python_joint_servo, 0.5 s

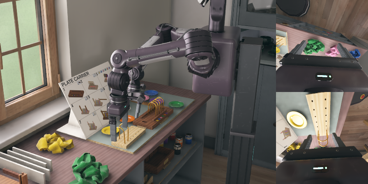R joints 90 17 -106 97 -55 -1 89, 448 63 147, 5 31 -95, -98 18 0, 71. L joints 16 121 -28 112 -70 24 105, 332 507 285, 0 0 -100, 0 100 0, 110. Torso joints 781. Base. Camera -159 1765 973, 29 -88 -36, -95 -32 0
right.servo_j([1.572, 0.297, -1.850, 1.685, -0.968, -0.026, 1.559])
right.gripper.move(0.071)
left.servo_j([0.278, 2.111, -0.485, 1.958, -1.214, 0.417, 1.829])
left.gripper.move(0.110)
torso.move(0.781)
base.move(0.000, 0.000, 0.000)

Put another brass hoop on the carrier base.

right.servo_j([1.554, 0.102, -1.853, 1.490, -0.961, 0.009, 1.572])
left.servo_j([0.281, 2.114, -0.482, 1.962, -1.217, 0.419, 1.832])
